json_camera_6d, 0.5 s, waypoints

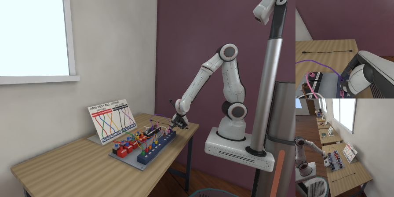R 205 236 1162, -47 75 46, 75 7 66, 7, tips 14 42 176, 23 77 179, 9 64 90, -14 61 80, -31 59 73. Base. Camera 533, 2 -98 -19
{"arm": {"position": [0.205, 0.236, 1.162], "rotation": [-0.459, -0.656, 0.599, 0.752, 0.072, 0.655], "gripper": 0.007, "thumb": [0.014, 0.042, 0.176], "index": [0.023, 0.077, 0.179], "middle": [0.009, 0.064, 0.090], "ring": [-0.014, 0.061, 0.080], "little": [-0.031, 0.059, 0.073]}, "base": [0.000, 0.000, 0.000]}

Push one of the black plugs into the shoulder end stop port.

{"arm": {"position": [0.207, 0.125, 1.143], "rotation": [-0.525, -0.672, 0.523, 0.719, -0.021, 0.695], "gripper": 0.010, "thumb": [0.022, 0.045, 0.177], "index": [0.022, 0.088, 0.178], "middle": [0.009, 0.062, 0.102], "ring": [-0.014, 0.058, 0.091], "little": [-0.030, 0.057, 0.081]}, "base": [0.000, 0.000, 0.000]}
